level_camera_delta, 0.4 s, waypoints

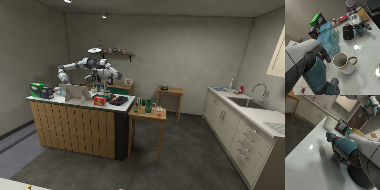R -1168 761 2202, 33 94 -9, 90 -34 -27, 0, tips 85 118 97, 32 61 97, 7 63 85. L -852 546 2013, 1 100 -1, 98 -1 18, 35, tips 23 -20 140, 23 -96 141, 8 -54 93. Base. Camera 753, 2 32 95, 100 -6 0

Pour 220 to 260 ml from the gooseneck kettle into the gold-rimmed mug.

R500499500499500500500t498501501i500498496m500500496 L500500500500500500499t500500500i500500500m500500500 B500500500
